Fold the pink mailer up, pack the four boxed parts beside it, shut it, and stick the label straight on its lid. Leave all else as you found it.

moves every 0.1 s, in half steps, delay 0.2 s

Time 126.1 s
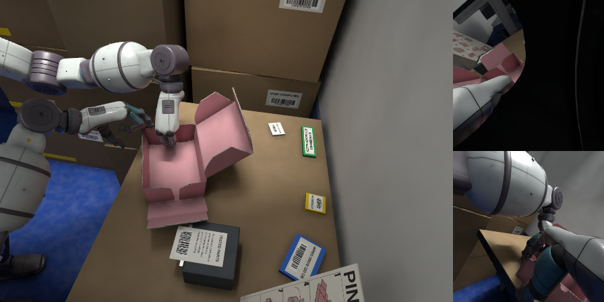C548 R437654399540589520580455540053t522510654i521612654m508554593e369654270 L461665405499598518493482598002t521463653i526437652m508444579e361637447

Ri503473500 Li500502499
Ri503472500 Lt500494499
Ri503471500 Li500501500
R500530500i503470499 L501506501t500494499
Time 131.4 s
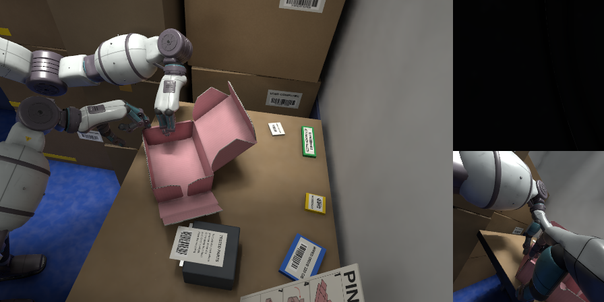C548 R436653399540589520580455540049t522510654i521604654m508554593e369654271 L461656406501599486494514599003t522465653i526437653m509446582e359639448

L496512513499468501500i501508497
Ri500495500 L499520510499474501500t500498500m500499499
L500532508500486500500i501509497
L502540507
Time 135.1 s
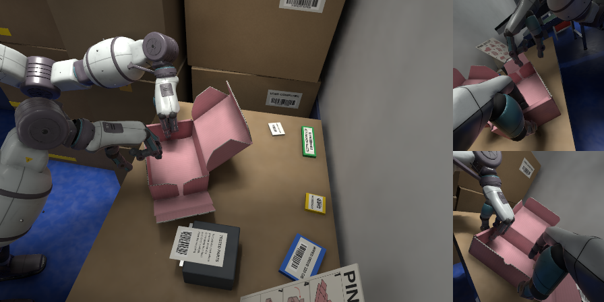C548 R451644365520598509591478535038t522517653i522598655m508554593e354665285 L461660408502600494470507595002t523464653i526438654m509444579e352644450

Li501505498
Lm500500499
hold
hold
R509546481499506501500e493498451
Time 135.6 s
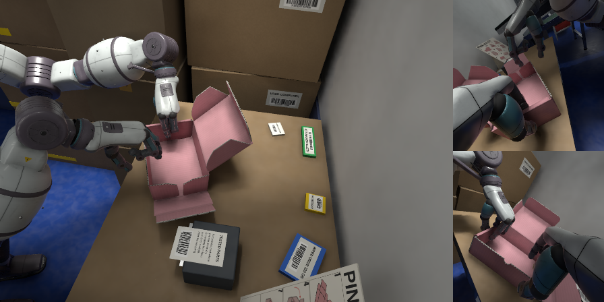C548 R451644365520598508591478535038t522517653i522598655m508554593e352666289 L461660408502600494470507595002t523464653i526438654m509444579e352644450

R509584463499510501500e472504432 Lt500496499i500502499m500500502
R478572464500512503500e451516453 L501502499501506501500m500501503
R443530486501510501500 L500502500503512500500i500504499
R430504507500512500500 L500502500504518501500t500494499i500505498
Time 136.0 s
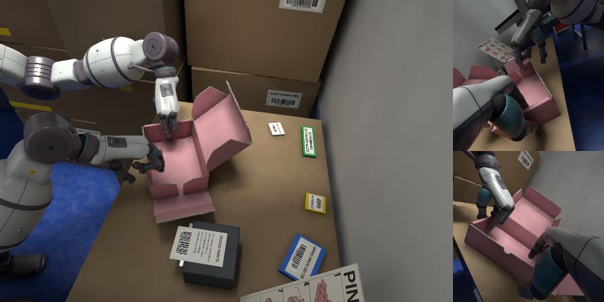C548 R450655360519598507593480530038t522517653i522598655m508554593e347668280 L461660408502600494471506595002t523464653i526438654m509445579e352644450

R436500515499514499500e466510505 L500502500506522503500i501507498m500499501
R451500515499512501500e490502493 L501504499504520501500t500493498i501507497m500499500
R472494510499508501500e508496491 L501506499504512501500t501494499i501506498m500499499
R500452500500508500500e539488511 L500508500501506501500i501505498
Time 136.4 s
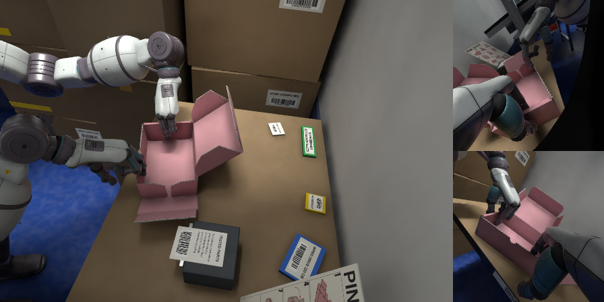C548 R437656362520598505595479522039t522517653i522599655m508554593e339670280 L461660408501600497484503599002t522464654i526439654m509444580e356640450

R520412483501508501500 L500506500t501493499i501506498
R536408451503508503500 Lt501492498
R542432420507508504500 Lt502491498i502508497
R545458396511508502500
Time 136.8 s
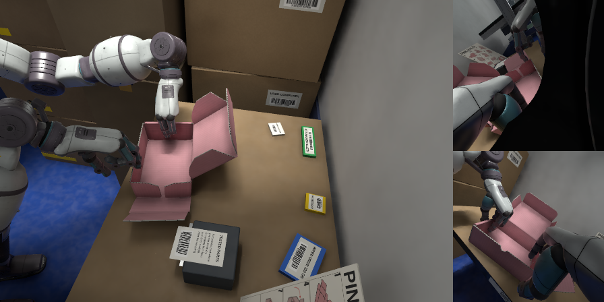C548 R440642358520598505597479516038t522517653i522598655m508554593e348667282 L461660408500600498487502599002t522464654i526439654m509444579e357639450

R545474384513506501500e499488438
R542480382510508501500e495488431 Li500507497
R543482383511508499500
R545498390514506496500
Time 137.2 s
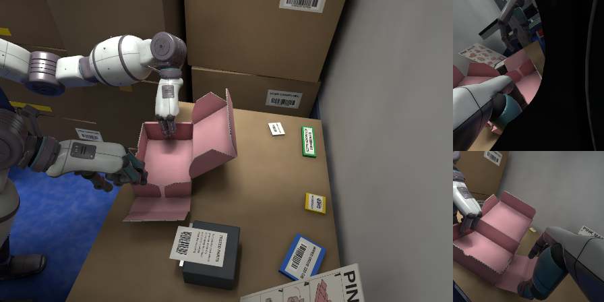C548 R449634334519597512597480509038t522517653i522598655m508554593e350664270 L461660408500600498487502599002t523464653i526439654m509444579e357639450

R543518401512506492500
R533540439511504488500
R521550476508502485500 L500504500500500500500
R510538498502500489500
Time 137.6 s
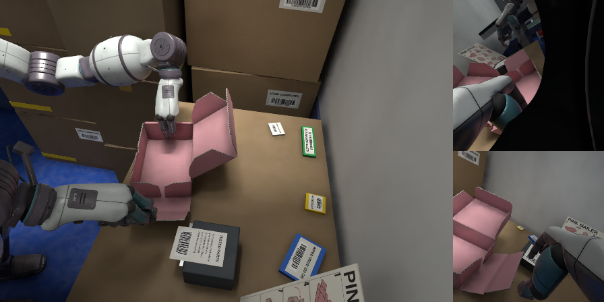C548 R458637315524595521597475504038t522517653i522598655m508554593e342664260 L461660408500600498487502599002t523464653i526439654m509444579e357639450

hold
hold
hold
hold
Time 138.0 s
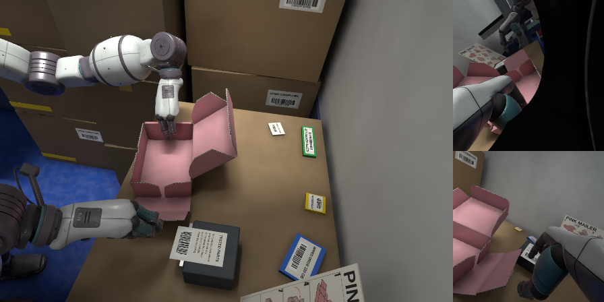C548 R459641315529593522595470503038t522517653i522598655m508554593e336666260 L461660408500600498487502599002t523464653i526439654m509444579e357639450

R500502500
R501510501501500499500
R504526504504498496500
R509548508505496494500
R513570512508496491500
R513578522511494491500
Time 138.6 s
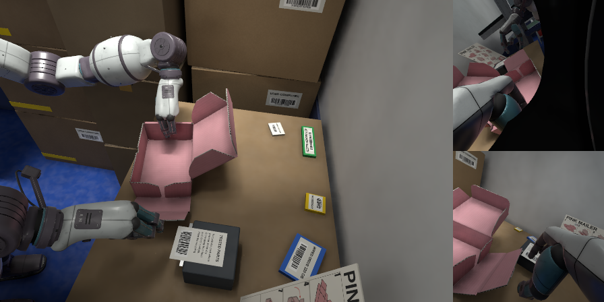C548 R460645316530592523595468504038t522517653i522598655m508554593e332667260 L461660408500600498487502599002t523464653i526439654m509444579e357639450

R505576537512494495500
R500548551511496497500
R498506565505498494500
R497476570
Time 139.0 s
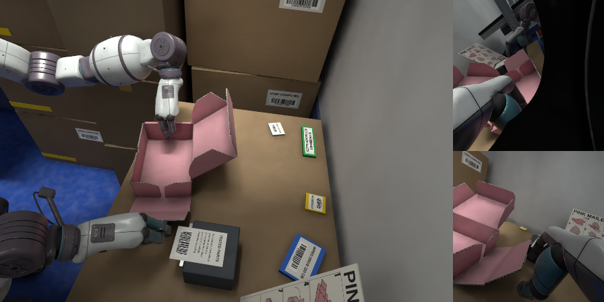C548 R462660322533589531593464505038t522517653i522598655m508554593e324670264 L461660408500600498487502599002t523464653i526439654m509444579e357639450

R495468565501500496500
R496470555500500494500i499500499
R497474545497498495500e514502520
R497478540494496495500e521496500
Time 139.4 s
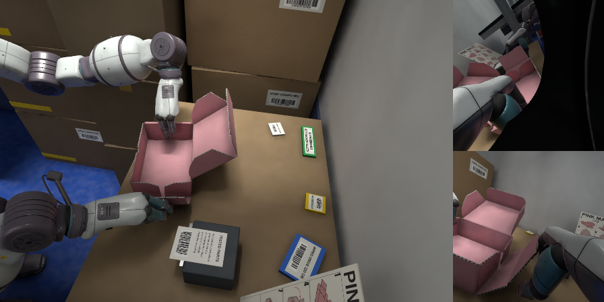C548 R461655335536587533592460505038t522517653i522598655m508554593e326672275 L461660408500600498487502599002t523464653i526439654m509444579e357639450

R497480540494492495500
R498482541490484496500
R498484547486472498500
R499490537484472499500i500500501
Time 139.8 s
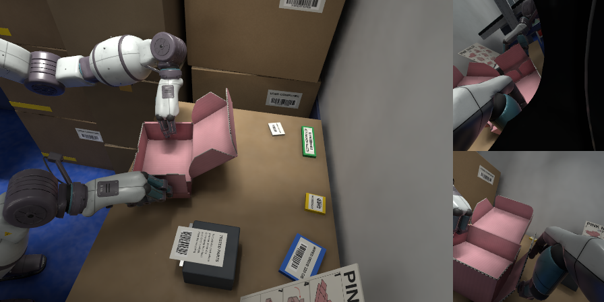C548 R461651344538587531590457510039t522517653i521598654m508554593e331671275 L461660408500600498487502599002t523464653i526439654m509444579e357639450

hold
hold
Ri501500500
R500500503i501499500
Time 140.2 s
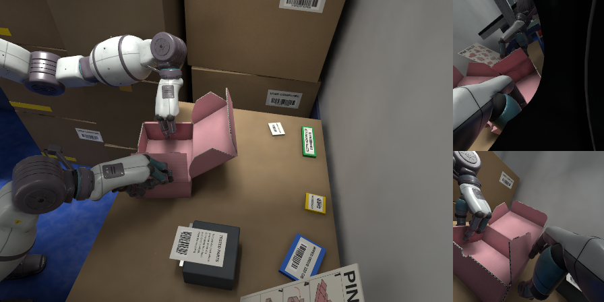C548 R460649350535589528587458526039t522517653i521599655m508554593e338669270 L461660408500600498487502599002t523464654i526439654m509444579e357639450

R503502511495484503500
R511502523482460508500
R516506530471440517500t500504500i501496500
R516514530463432526500t500507500i501493500
